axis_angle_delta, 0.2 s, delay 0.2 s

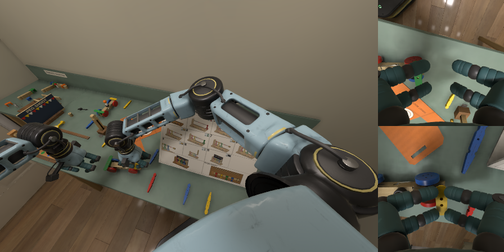R 457 18 47, -1 0 -100, -59 -81 0, 6, tips 19 -11 108, 19 12 108, -19 12 108, -19 -10 108. L 527 192 87, 0 -1 -100, 57 82 0, 26, tips 19 21 109, 19 -21 109, -19 -21 109, -19 21 109. Base. Head -32 50. Camera 120 -39 618, 54 -34 -77, -53 -85 0

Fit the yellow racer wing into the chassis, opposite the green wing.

right position: 0.1 0.0 -1.0; rotation: 0.47 0.14 -0.87 1.0; gripper: 0.3; thumb: 0.0 0.1 -0.1; index: 0.0 -0.2 -0.1; middle: 0.0 -0.1 -0.1; ring: 0.0 0.1 0.0
left position: 0.0 0.0 0.0; gripper: 2.6; thumb: 0.0 0.0 0.0; index: 0.0 0.1 0.0; middle: 0.0 0.0 0.0; ring: 0.0 -0.1 0.0
base: 0.0 0.0 0.0
